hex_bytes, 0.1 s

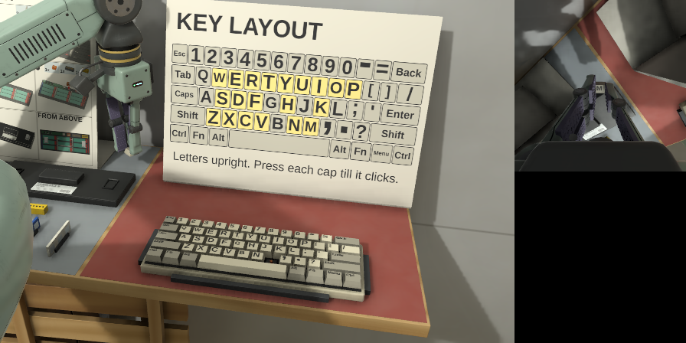R -202 413 796, 1 100 5, 69 3 -72, 14. Camera 474, 2 50 86, 100 -4 0

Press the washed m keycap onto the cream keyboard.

78A85E7D680A7EE7C8FFF
